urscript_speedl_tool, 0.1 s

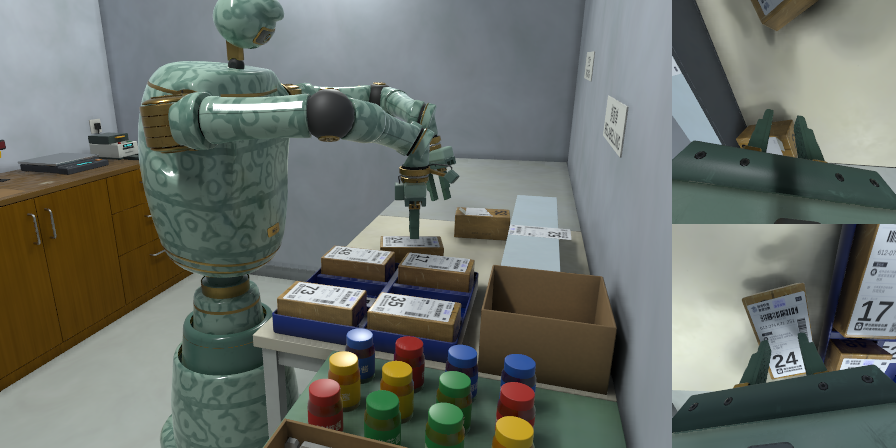R 174 381 1159, 1 100 0, -10 0 -100, 39. L 265 338 1318, 24 96 -12, -65 25 71, 31. Base. Camera 475, -1 30 95, 100 2 0

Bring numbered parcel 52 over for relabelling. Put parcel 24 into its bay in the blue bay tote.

speedl(in_tool([-0.013, 0.006, -0.086, 0.04, 0.62, -0.04]), a=5) # right
rq_move(72) # right
speedl(in_tool([-0.167, -0.017, 0.021, -0.29, 0.21, 1.09]), a=5) # left
rq_move(149) # left
set_base([0.000, 0.000, 0.00])
